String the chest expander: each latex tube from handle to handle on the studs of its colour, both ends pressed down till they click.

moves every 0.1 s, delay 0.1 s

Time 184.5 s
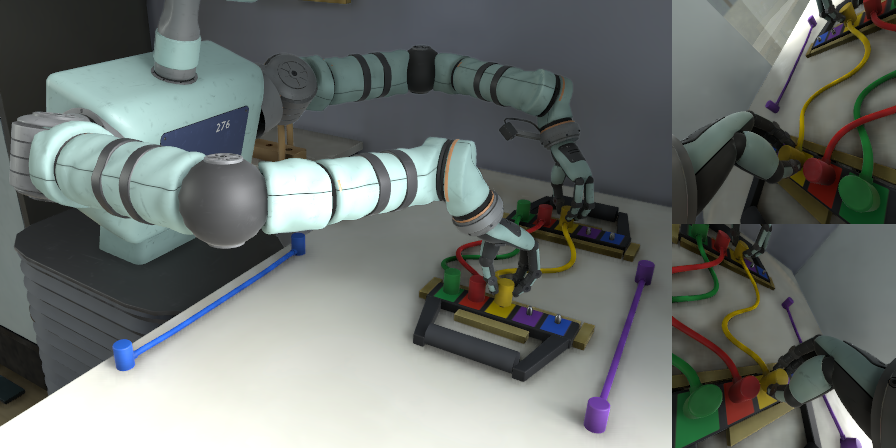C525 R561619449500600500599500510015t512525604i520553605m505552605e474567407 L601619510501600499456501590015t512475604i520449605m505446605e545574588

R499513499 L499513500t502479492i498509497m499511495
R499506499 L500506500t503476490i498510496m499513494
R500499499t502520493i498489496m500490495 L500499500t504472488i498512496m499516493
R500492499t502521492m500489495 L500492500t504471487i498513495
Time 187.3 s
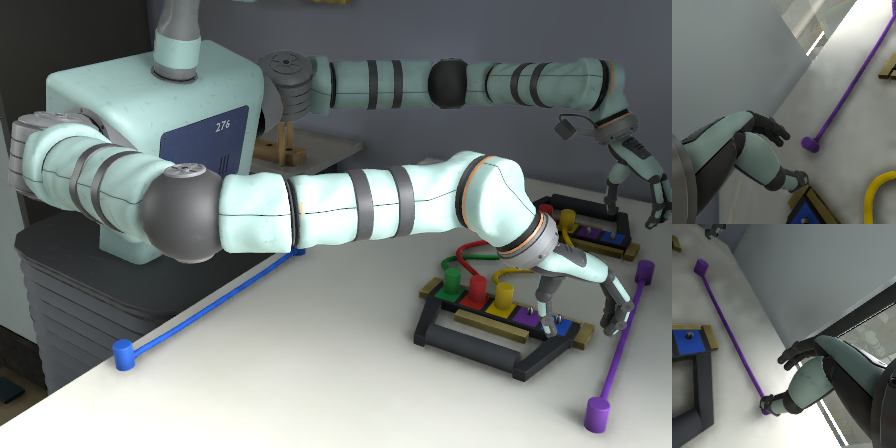C525 R572608400518598498597482486048t512509605i520569605m506570606e467568399 L617608476499600500427499568048t513491604i520431605m505430605e555574552

R505519473499504496500 L508519481500493499500
R502519488499502498500 L503520491
R499510497 L500512498500499499500
R498501501
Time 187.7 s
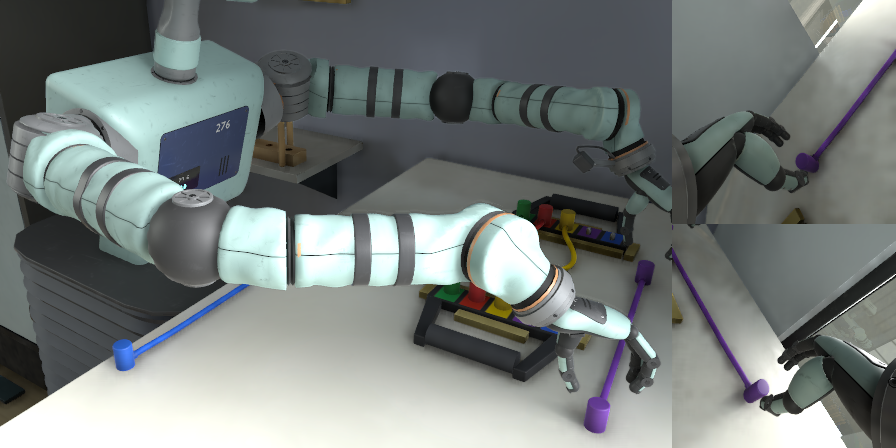C525 R574615394520598496596480483048t512509605i520569605m506570606e468573400 L619614472500600500424500564048t513491604i520431605m505430605e555577545

hold
hold
hold
hold
hold
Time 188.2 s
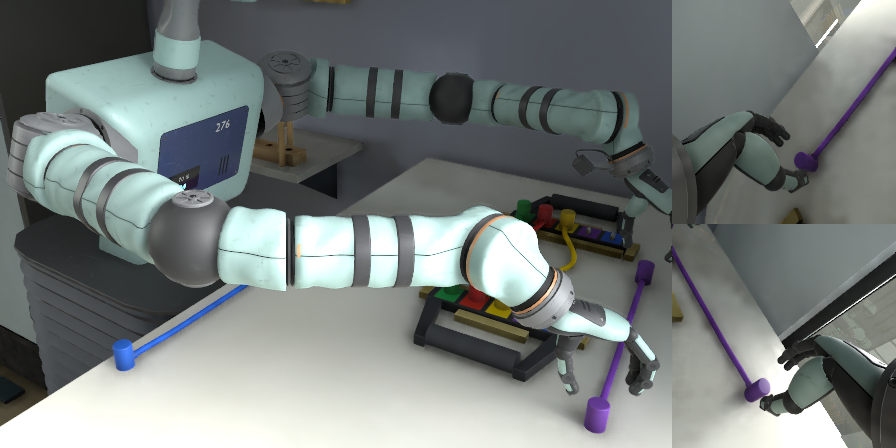C525 R574615394520598496596480483048t512509605i520569605m506570606e468573400 L619615472500600500424500565048t513491604i520431605m505430605e555577545

hold
R498507503500501499500t500505500i500496500m499496500 L498508500t500496500i500504500m500503500
R498516503t500510500i500491500m499491500 L498517500t500490500i500509500m500509500
R498518502t500513500i500488500m500487500 L499517500t500487500i500512500m500512500
R498513501t500511500i500488500m500487500 L499513500t500489500i500512500m500512500
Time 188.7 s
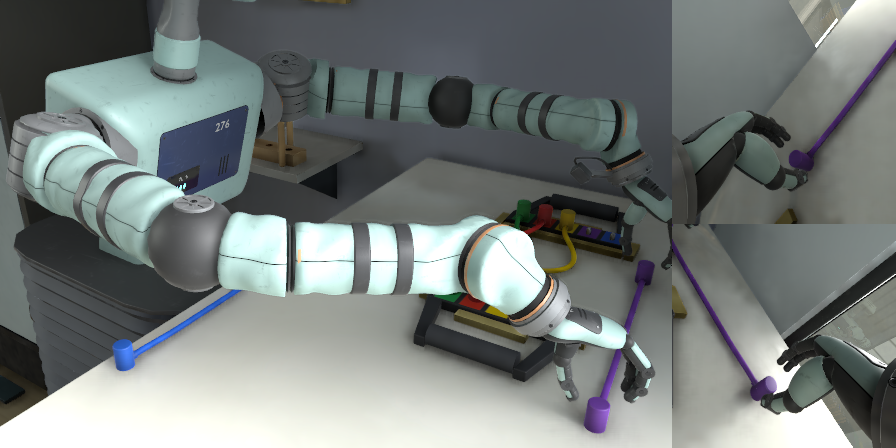C525 R574620395521598496596479482035t512515605i520563605m505564606e468576400 L619620472500600500424500565036t513485604i520437605m505436605e555580545

R498506501t500511500i499489500 L498506501t500490500i500511500m500511500
Rt501507498i499496499m500496498 Lt500493500i500504500m500505500
Rt502518494i498492497m500491496 L498498501t500502500i500502500m501500500
R498499501t504528488i498488495m499486493 Lt501490497i499505499m500505498
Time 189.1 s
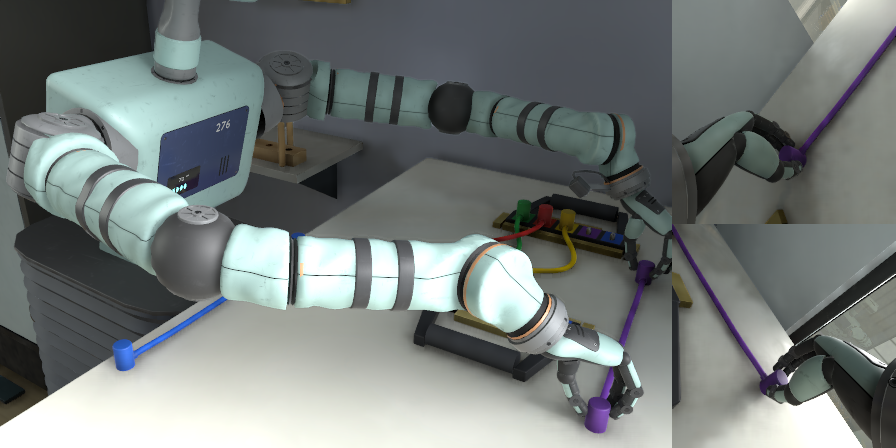C525 R574623395521598496596479482018t512524605i520554605m505555605e468577400 L619623472500600500424500565018t513476605i520446605m505445606e554581545

Rt503528487i498486495m499485493 Lt502478491i498511496m500511495
Rt503529486i498485494m499483492 Lt503470486i498514494m499515493
hold
R497495501t503525489i498486495m500484493 L498496500t503471487i497516494m499517492
